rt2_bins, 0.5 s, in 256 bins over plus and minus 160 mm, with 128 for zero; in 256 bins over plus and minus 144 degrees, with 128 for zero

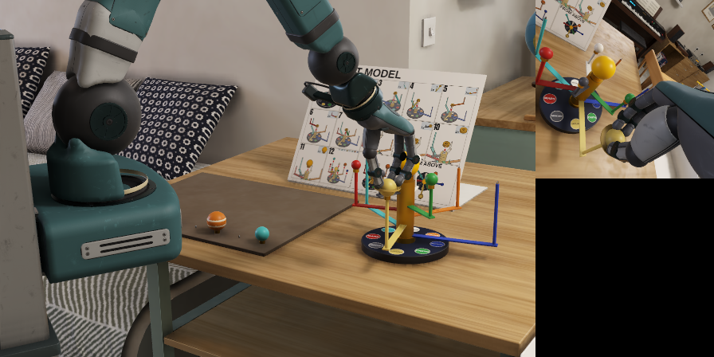R 533 31 992, 0 0 -100, 100 3 0, 16, tips 14 28 124, 23 58 124, 6 60 125. Base. Camera -168 -1032 1372, 40 87 -29, 91 -42 -3

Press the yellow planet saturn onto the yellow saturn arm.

0 128 128 136 128 128 128 249 127 127 128 129 129 128 127 129 129 128 128 128
